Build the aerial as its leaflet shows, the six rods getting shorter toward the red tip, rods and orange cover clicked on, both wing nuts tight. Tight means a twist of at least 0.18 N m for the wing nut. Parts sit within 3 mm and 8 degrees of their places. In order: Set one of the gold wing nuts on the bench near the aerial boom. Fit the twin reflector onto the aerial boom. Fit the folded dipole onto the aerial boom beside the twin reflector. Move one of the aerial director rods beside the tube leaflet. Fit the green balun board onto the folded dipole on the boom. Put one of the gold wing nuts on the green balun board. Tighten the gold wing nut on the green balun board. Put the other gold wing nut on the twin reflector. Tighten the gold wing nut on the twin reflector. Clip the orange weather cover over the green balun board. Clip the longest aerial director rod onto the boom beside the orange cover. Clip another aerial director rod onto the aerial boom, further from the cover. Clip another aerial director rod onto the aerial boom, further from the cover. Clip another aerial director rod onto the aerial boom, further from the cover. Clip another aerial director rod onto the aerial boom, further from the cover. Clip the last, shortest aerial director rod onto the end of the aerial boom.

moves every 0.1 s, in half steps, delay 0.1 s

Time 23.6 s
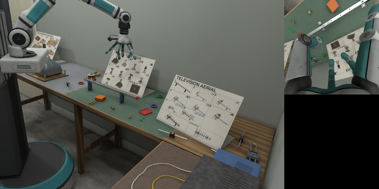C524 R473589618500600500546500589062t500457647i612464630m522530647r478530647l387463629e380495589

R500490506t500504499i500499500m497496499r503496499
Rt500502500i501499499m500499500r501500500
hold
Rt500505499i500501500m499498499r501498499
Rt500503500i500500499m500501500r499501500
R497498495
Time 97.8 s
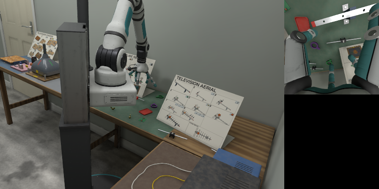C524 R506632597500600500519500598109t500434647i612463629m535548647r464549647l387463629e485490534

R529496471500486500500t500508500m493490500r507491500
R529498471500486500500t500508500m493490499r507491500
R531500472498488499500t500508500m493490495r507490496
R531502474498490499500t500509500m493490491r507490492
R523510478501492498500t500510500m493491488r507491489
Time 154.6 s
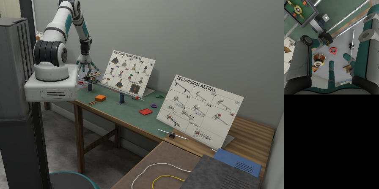C524 R396638650490599507419488557073t500456646i611464631m527537647r473537646l389464631e402514562

R466498496
R472500510
R480498523t500503500
R495498530t500505500
R512498531t500506499
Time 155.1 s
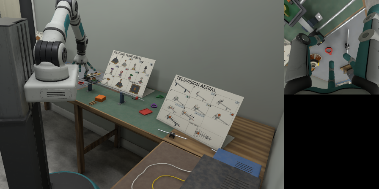C524 R389638651490599506419488557079t500449647i611464631m527537647r473537646l389464631e399517564

R528498525t500506499
R536500511t500504499
R535498494t500502500
R530498478t500498501
R518498470
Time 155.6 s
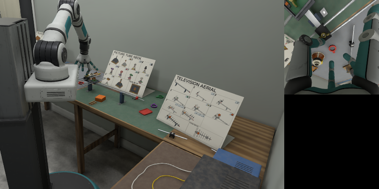C524 R395638655490599507419488558071t500459645i611464631m527537647r473537646l389464631e401519565

R505500468t500493502
R497500474t500492502
R494500479t500491502
R493498488t500495501
Rt500497500
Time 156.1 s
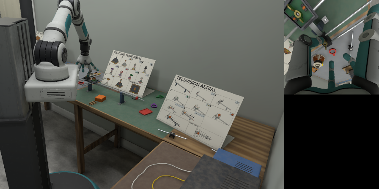C524 R396638649490599507419488557075t500454647i611464631m527537647r473537646l389464631e402514562

hold
Rt500501499
Rt500503499
R497498497
R491498495t500504499i502499498
R487498494
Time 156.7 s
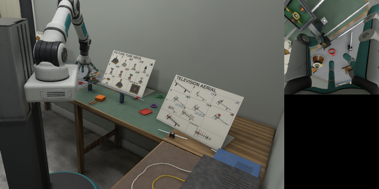C524 R395638648490599507419488557077t500451647i611464631m527537647r473537646l388464630e401514562

R487498494t500505499
R489498497t500505500
R490498499t500505500
R489498501t500505500
R489498503
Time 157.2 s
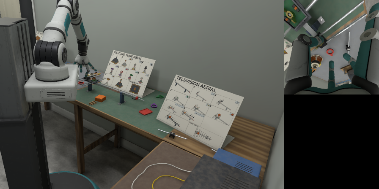C524 R393638648490599507419488557075t500453647i613463629m527537647r473537646l388464630e400513562

R489498503
R490498505t500504499
R491498508
R493498508
R495496509
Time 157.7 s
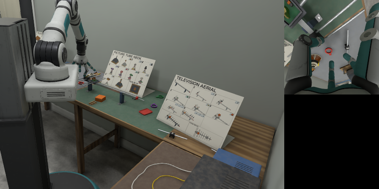C524 R390638650490599507419488557074t500455647i613463629m527537647r473537646l388464630e399515563

R499498510
R501498511
R502498509t500502499
R503498509
R505498510
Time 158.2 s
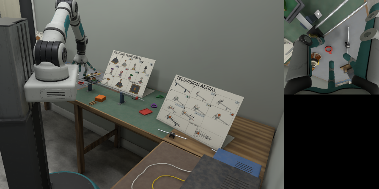C524 R389638652490599507419488557073t500456646i613463629m527537647r473537646l388464630e399517564

R506498508t500499500
R508498507l498499498
R511498505t500498501
R511500503t500497501
R510500501t500496501l500500499
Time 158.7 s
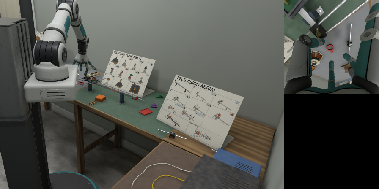C524 R391638655490599507419488558072t500458646i613463629m527537647r473537646l387464629e400519565

R511500499
R513498500t500495501
R513498498l497499497
R514500496t500495501l496498496
R512500493t500495501l496499496
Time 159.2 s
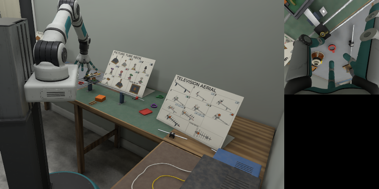C524 R394638655490599507419488558073t500457646i613463629m527537647r473537646l391465633e401519565

R511498491t500494501l496499496
R512498489l497499497
R510500488
R507500485t500495501
R503500484
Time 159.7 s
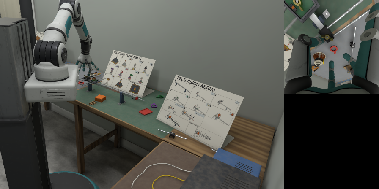C524 R397638654490599507419488557075t500454647i613463629m527537647r473537646l389464631e402518565

R502498486t500497501
R502498488
R500498487t500499500
R496498484t500501500
R494498486
